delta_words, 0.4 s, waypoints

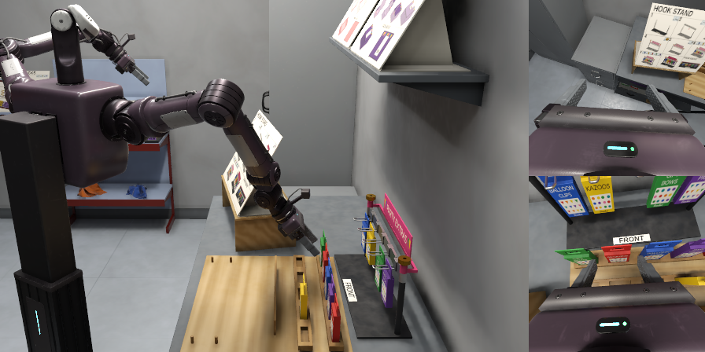R 143 698 1362, 65 76 -2, -2 0 -100, 74. L -466 317 2030, 68 72 16, 23 0 -97, 110. Base. Camera 827, 0 33 94, 100 0 0

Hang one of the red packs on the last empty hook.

R right 32 down 38 near 2 tipaway 0 L right 1 tipaway 0 B500500500
